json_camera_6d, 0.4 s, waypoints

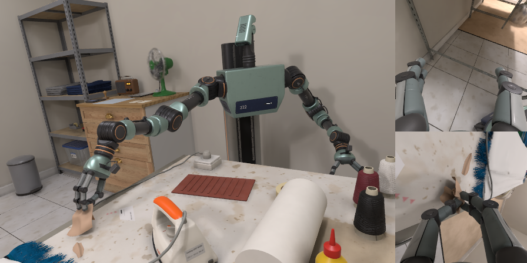R -329 214 765, -23 91 -35, -42 -41 -81, 0, tips 0 -7 146, 12 5 148, -12 5 148. L 681 209 1177, -16 75 -65, -98 -4 20, 126, tips 0 75 145, 12 -74 147, -12 -74 147. Camera 1162, -10 -96 -26
{"right": {"position": [-0.329, 0.214, 0.765], "rotation": [0.879, 0.036, -0.476, -0.420, -0.414, -0.807], "gripper": 0.000, "thumb": [0.000, -0.007, 0.146], "index": [0.012, 0.005, 0.148], "middle": [-0.012, 0.005, 0.148]}, "left": {"position": [0.681, 0.209, 1.177], "rotation": [-0.128, -0.665, -0.736, -0.978, -0.038, 0.204], "gripper": 0.126, "thumb": [0.000, 0.075, 0.145], "index": [0.012, -0.074, 0.147], "middle": [-0.012, -0.074, 0.147]}}

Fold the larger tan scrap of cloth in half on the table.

{"right": {"position": [-0.324, 0.232, 0.774], "rotation": [0.879, 0.034, -0.476, -0.417, -0.431, -0.800], "gripper": 0.000, "thumb": [0.000, 0.001, 0.143], "index": [0.012, -0.002, 0.145], "middle": [-0.012, -0.002, 0.145]}, "left": {"position": [0.681, 0.209, 1.177], "rotation": [-0.128, -0.666, -0.735, -0.978, -0.038, 0.205], "gripper": 0.126, "thumb": [0.000, 0.075, 0.145], "index": [0.012, -0.074, 0.147], "middle": [-0.012, -0.074, 0.147]}}
